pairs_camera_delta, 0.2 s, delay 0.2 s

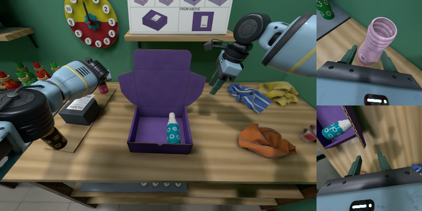R 217 -73 485, -18 65 74, 21 -71 68, 46. L -340 -144 723, -37 1 93, 88 -32 36, 69. Base. Head 0 43. Camera 1250, 0 -73 -68

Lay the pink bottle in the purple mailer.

R: position x=+0 y=+0 z=+0 | L: rotation rx=+0.1 ry=+0.0 rz=+0.1 grip=-14 | base forward=+0 left=+0 turn_left=+0.0 | head pan=-0.2 tilt=-0.1
